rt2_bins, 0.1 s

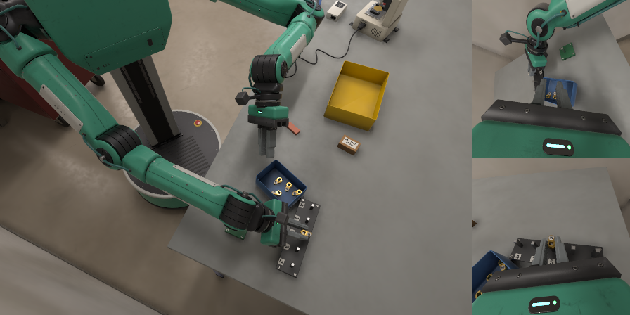R 825 194 56, 50 66 -56, 80 -60 0, 17. L 620 200 177, 63 -37 -68, -77 -21 -60, 21. Camera 920 -32 856, -42 20 -88, 49 87 -3

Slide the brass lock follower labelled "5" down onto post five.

0 128 128 127 128 128 128 254 128 128 128 128 128 128 207
